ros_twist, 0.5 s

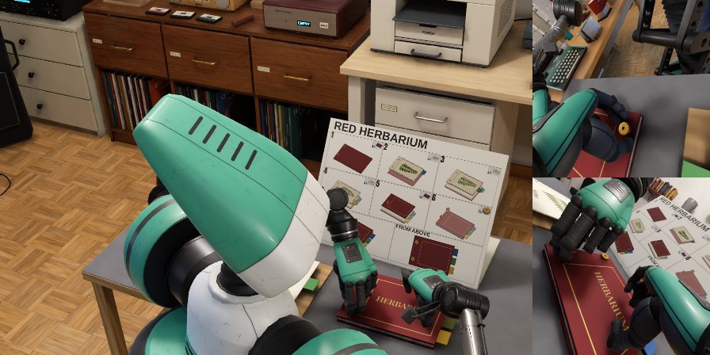R 503 100 26, 10 32 -94, 28 90 34, 30, tips 16 16 107, 16 78 108, 6 44 74, -10 40 66, -21 39 60. L 399 187 35, 1 0 -100, 31 95 0, 30, tips 15 -25 124, 24 -69 125, 6 -70 125, -10 -40 66, -21 -40 58. Base. Camera -330 -687 1131, 44 70 -56, 82 -57 -7

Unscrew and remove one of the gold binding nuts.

right_twist: {linear: {x: 0.000, y: 0.000, z: 0.000}, angular: {x: 0.00, y: 0.00, z: 0.00}}
right_gripper: {position: 0.030}
right_thumb: {thumb_x: 0.000, thumb_y: 0.000, thumb_z: 0.000}
right_index: {index_x: 0.000, index_y: 0.000, index_z: 0.000}
right_middle: {middle_x: 0.000, middle_y: 0.000, middle_z: 0.000}
right_ring: {ring_x: 0.000, ring_y: 0.000, ring_z: 0.000}
right_little: {little_x: 0.000, little_y: 0.000, little_z: 0.000}
left_twist: {linear: {x: 0.002, y: -0.001, z: 0.001}, angular: {x: 0.00, y: 0.00, z: -1.75}}
left_gripper: {position: 0.030}
left_thumb: {thumb_x: 0.000, thumb_y: 0.000, thumb_z: 0.000}
left_index: {index_x: 0.000, index_y: 0.000, index_z: 0.000}
left_middle: {middle_x: 0.000, middle_y: 0.000, middle_z: 0.000}
left_ring: {ring_x: 0.000, ring_y: 0.000, ring_z: 0.000}
left_little: {little_x: 0.000, little_y: 0.000, little_z: 0.000}
cmd_vel: {linear: {x: 0.000, y: 0.000}, angular: {z: 0.000}}
